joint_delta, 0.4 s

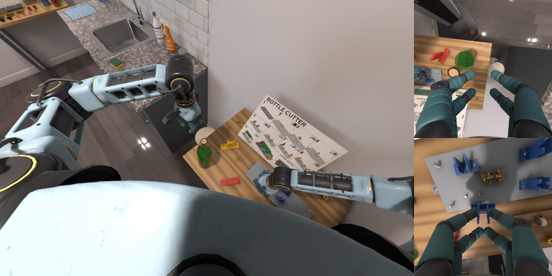R joints 60 55 -124 112 40 -50 -141, 262 -232 76, 0 0 -100, -72 -69 0, 14, tips 19 -15 131, 19 16 131, -19 9 129, -19 -6 128. L joints 64 47 -71 124 -105 100 133, 378 138 353, 1 1 -100, 51 86 1, 26, tips 18 21 131, 19 -21 131, -19 -21 131, -19 20 131. Torso joints 945. Base. Camera 115 13 804, 44 10 -90, 22 -98 0

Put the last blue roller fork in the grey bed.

R520455486429547539376486t500506498i500491496m500500499r500499500 L501501501502502501501500t500500500i500500500m500499500r500500500 T499 B500500500
